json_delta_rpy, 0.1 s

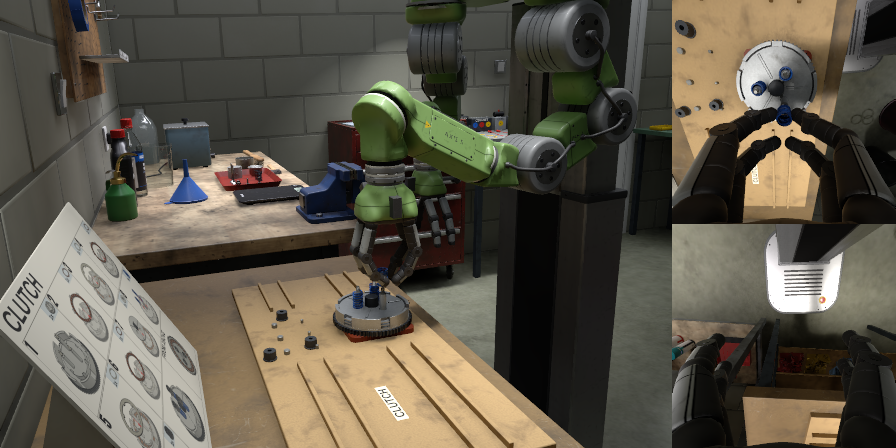R 150 -121 56, 0 0 -100, 0 100 0, 126, tips 18 -74 147, 18 74 147, -18 74 147, -18 -74 147. L 429 222 113, 0 0 -100, -100 10 0, 13, tips 18 14 147, 18 -15 147, -18 -10 145, -18 9 145. Base. Camera 819 993 430, -36 -90 -26, -92 38 -4

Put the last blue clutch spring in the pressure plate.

{"left": {"position": {"x": 0.0, "y": -0.1, "z": -1.5}, "grip": 0.00}}
